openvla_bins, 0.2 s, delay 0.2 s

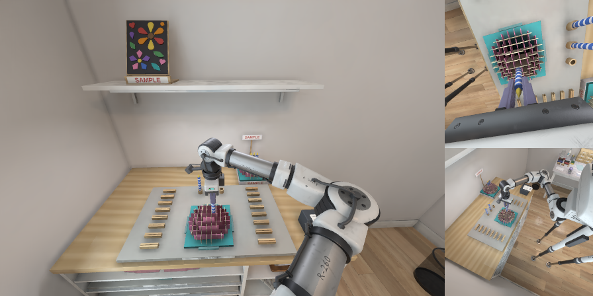R -37 201 592, 1 87 49, -4 -49 87, 15. Base. Camera 653, 0 -87 -49

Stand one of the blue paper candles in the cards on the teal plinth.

128 142 136 128 128 128 29 128 128 128
